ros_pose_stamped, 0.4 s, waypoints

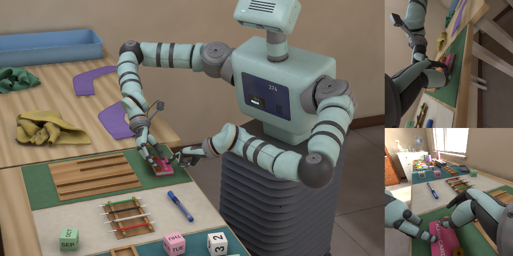R 507 -108 53, -25 66 -71, 93 36 0, 18, tips 13 20 104, 11 63 106, 5 36 62. L 451 -58 7, 32 -16 -93, -29 92 -26, 0, tips 28 -65 79, 21 -99 99, 5 -34 53. Base. Camera 1491 948 868, -66 -61 -44, -70 72 4
right_pose: {position: {x: 0.5068, y: -0.1078, z: 0.0534}, orientation: {x: -0.525, y: -0.761, z: -0.214, w: 0.315}}
right_gripper: {position: 0.0177}
right_thumb: {thumb_x: 0.0126, thumb_y: 0.0196, thumb_z: 0.1043}
right_index: {index_x: 0.0113, index_y: 0.0634, index_z: 0.1060}
right_middle: {middle_x: 0.0054, middle_y: 0.0363, middle_z: 0.0620}
left_pose: {position: {x: 0.4510, y: -0.0579, z: 0.0071}, orientation: {x: -0.165, y: 0.969, z: -0.108, w: 0.148}}
left_gripper: {position: 0.0000}
left_thumb: {thumb_x: 0.0276, thumb_y: -0.0653, thumb_z: 0.0795}
left_index: {index_x: 0.0215, index_y: -0.0991, index_z: 0.0990}
left_middle: {middle_x: 0.0046, middle_y: -0.0342, middle_z: 0.0535}
base: {forward: 0.0000, left: 0.0000, turn_left: 0.000}

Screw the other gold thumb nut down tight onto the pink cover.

right_pose: {position: {x: 0.5089, y: -0.1120, z: 0.0377}, orientation: {x: -0.444, y: -0.810, z: -0.183, w: 0.336}}
right_gripper: {position: 0.0168}
right_thumb: {thumb_x: 0.0127, thumb_y: 0.0192, thumb_z: 0.1044}
right_index: {index_x: 0.0102, index_y: 0.0632, index_z: 0.1058}
right_middle: {middle_x: 0.0053, middle_y: 0.0365, middle_z: 0.0617}
left_pose: {position: {x: 0.4527, y: -0.0580, z: -0.0035}, orientation: {x: -0.168, y: 0.971, z: -0.086, w: 0.147}}
left_thumb: {thumb_x: 0.0277, thumb_y: -0.0652, thumb_z: 0.0801}
left_index: {index_x: 0.0265, index_y: -0.0813, index_z: 0.1046}
left_middle: {middle_x: 0.0046, middle_y: -0.0342, middle_z: 0.0534}
